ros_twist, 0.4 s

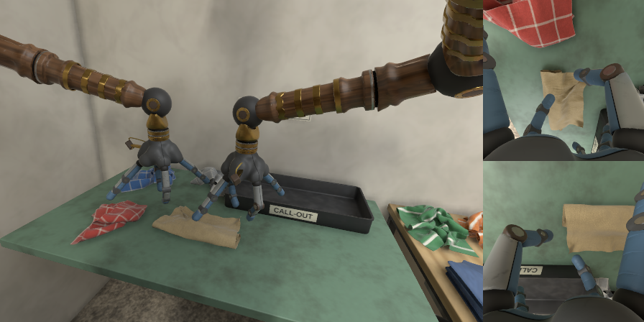R 555 -61 97, 0 0 -100, 68 73 0, 58, tips 0 -39 179, 145 0 159, 0 38 179, -146 0 157. L 554 203 98, 1 0 -100, 74 67 1, 58, tips 0 39 179, 146 0 157, 0 -39 179, -146 0 157. Base. Camera -42 -196 485, 90 22 -36, 26 -96 6

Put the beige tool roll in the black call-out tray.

right_twist: {linear: {x: -0.052, y: 0.025, z: -0.022}, angular: {x: 0.00, y: 0.01, z: -0.59}}
right_gripper: {position: 0.066}
right_thumb: {thumb_x: 0.000, thumb_y: 0.000, thumb_z: 0.000}
right_index: {index_x: 0.000, index_y: 0.000, index_z: 0.000}
right_middle: {middle_x: 0.000, middle_y: 0.000, middle_z: 0.000}
right_ring: {ring_x: 0.000, ring_y: 0.000, ring_z: 0.000}
left_twist: {linear: {x: -0.050, y: -0.018, z: -0.023}, angular: {x: 0.00, y: 0.01, z: -0.50}}
left_gripper: {position: 0.065}
left_thumb: {thumb_x: 0.000, thumb_y: 0.000, thumb_z: 0.000}
left_index: {index_x: 0.000, index_y: 0.000, index_z: 0.000}
left_middle: {middle_x: 0.000, middle_y: 0.000, middle_z: 0.000}
left_ring: {ring_x: 0.000, ring_y: 0.000, ring_z: 0.000}
cmd_vel: {linear: {x: 0.000, y: 0.000}, angular: {z: 0.000}}
